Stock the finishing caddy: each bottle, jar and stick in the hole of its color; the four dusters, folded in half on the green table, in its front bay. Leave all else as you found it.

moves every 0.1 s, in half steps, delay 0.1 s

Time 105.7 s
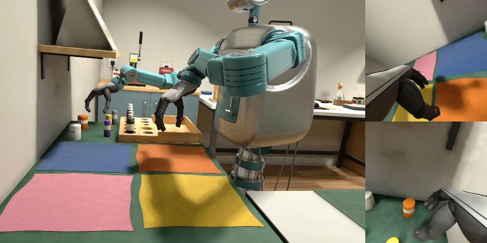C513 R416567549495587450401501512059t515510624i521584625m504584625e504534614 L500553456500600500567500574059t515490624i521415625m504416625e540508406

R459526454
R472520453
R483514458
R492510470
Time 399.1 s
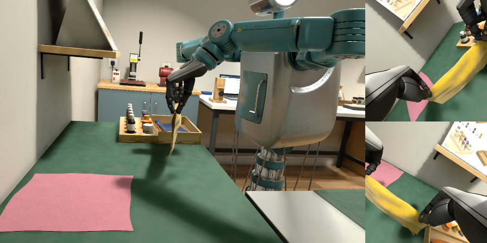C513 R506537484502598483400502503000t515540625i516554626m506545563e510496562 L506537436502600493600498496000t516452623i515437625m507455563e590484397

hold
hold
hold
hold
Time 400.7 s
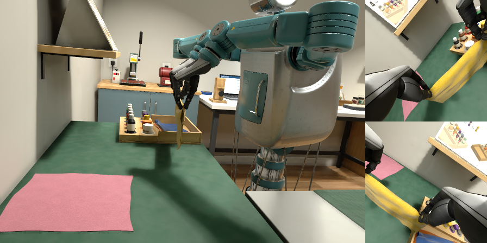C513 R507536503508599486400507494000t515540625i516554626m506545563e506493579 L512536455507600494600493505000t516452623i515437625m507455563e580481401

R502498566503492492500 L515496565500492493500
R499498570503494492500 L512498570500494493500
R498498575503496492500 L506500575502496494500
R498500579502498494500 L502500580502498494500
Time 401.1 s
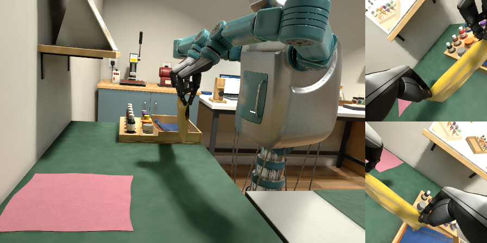C513 R507535518514598488401512489000t515540625i516554626m506545563e505493594 L515535469512599495599488511000t516452623i515437625m507455563e568478407

R496500581502498494500 L501500582502498494500e434484559
R495500583503498492500 L500500583501500491500
R496500581503498492500 L500500583501500491500
R496500581503498492500 L500500583502498494500
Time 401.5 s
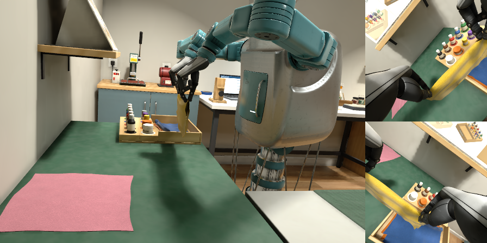C513 R507535535518598489402517487000t515540625i516554626m506545563e510493613 L515535487518598496598483511000t516451623i515437625m507455563e554475419

R496500581503498492500 L500500583502498494500
R498500582500498493500 L500500583502498494500e455494574
R496502581500498493500 L500500583502498494500e460494577
R497500576502498494500 L500500579502498494500e467496574
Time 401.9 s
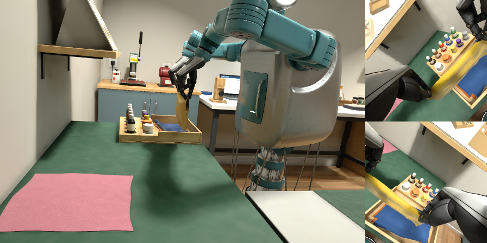C513 R506535553524597490404522486000t515540625i516554626m506545563e519493632 L515535505522597497597478513000t516451623i515437625m507455563e543475435

R499502568502498494500 L502502570502500494500
R502506556502498494500 L504506557502500494500
R505512545502498494500 L508512547
R509518536 L509518539502500497500
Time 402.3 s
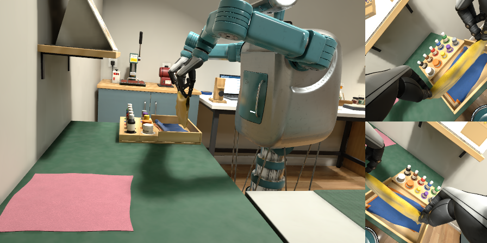C513 R507536566528596492405526485000t515540625i516554626m506545563e531492645 L516536519527596498596474513000t516451623i515437625m507455563e537475449

R511520530501500496500 L510520531501500496500
R509516521 L509516521
R507510515 L507512515501500498500
R504506508501500498500 L503506507
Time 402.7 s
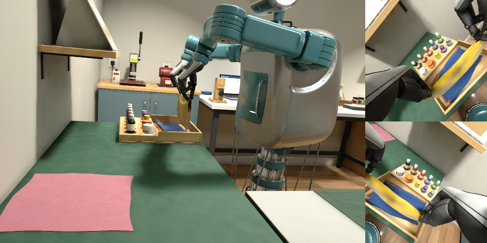C513 R509540572530595492406529485000t515540625i516554626m506545563e538492650 L518540525529596499595472513000t516451623i515437625m507455563e534477456

hold
L500500500
hold
hold
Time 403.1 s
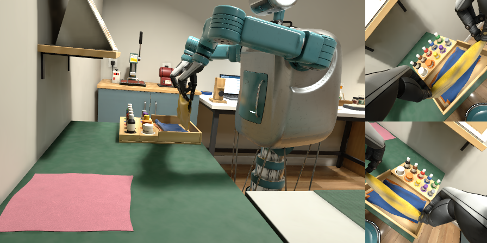C513 R509540573531595493406530485000t515540625i516554626m506545563e539493651 L518540526529596499595471513000t516451623i515437625m507455563e534478456

hold
hold
hold
R490498497500500503500 L491498499499500502500
R479496495499500504500 L481496496499500504500
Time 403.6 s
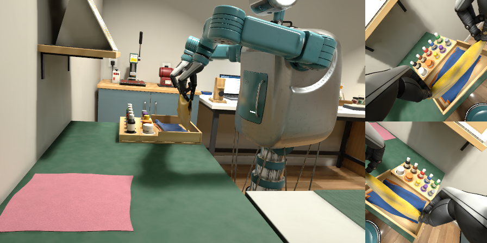C513 R509540573531595493406530485000t515540625i516554626m506545563e539493651 L518540526529596499595471513000t516451623i515437625m507455563e534478456

R466492493497500508500 L467492491500500507500
R455490490497500510500 L456490489497500510500
R449488489498500513500 L449488489496500512500
R448490487498500513500 L446490489498500513500
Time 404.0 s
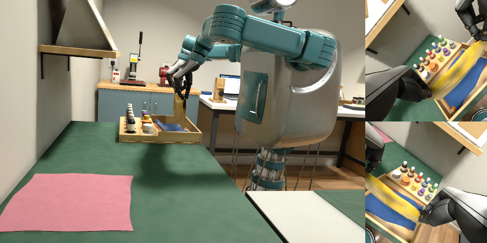C513 R502539571526596491404525484000t515540625i516554626m506545563e536493649 L512539524524597498596476514000t516451623i515437625m507455563e535477456

R451494490496502512500 L451494490498498513500e502490501
R457500492497502510500 L455500490497498510500
R463508493499500509500 L461508492499500509500
R466516493499500509500 L466516493499500509500
